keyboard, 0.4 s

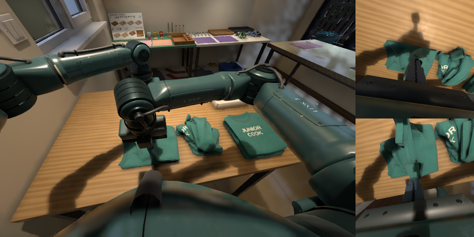R -91 348 226, -5 98 20, 99 2 17, 3. L -120 347 392, 0 100 -7, 99 2 16, 2. Base. Head -10 46. Camera 1308, 0 72 69, 100 0 0

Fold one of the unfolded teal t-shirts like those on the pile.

R> a33 f35 s6 i1 l4 x2 L> a33 f35 s5 i1 l4
